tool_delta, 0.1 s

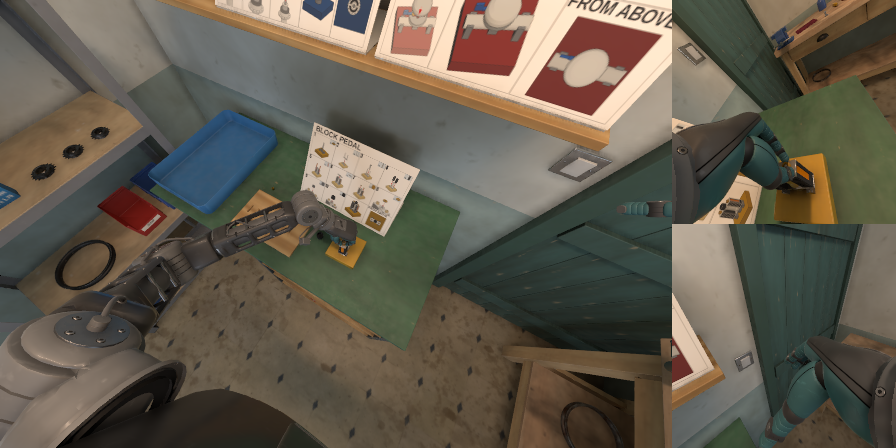R 415 233 134, 0 82 57, 100 0 -1, 96, tips 15 -12 123, 21 106 124, 4 106 125, -13 107 122. L 25 705 274, 0 100 1, -100 0 9, 0, tips 16 -37 124, 16 -60 125, 6 -44 67, -10 -41 59. Base. Head 31 64. Camera 845, 0 90 44, 100 0 0

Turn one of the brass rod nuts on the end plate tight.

R500500500 L500500500500500555499t500494498i501507498m500499498r500499498 B500500500
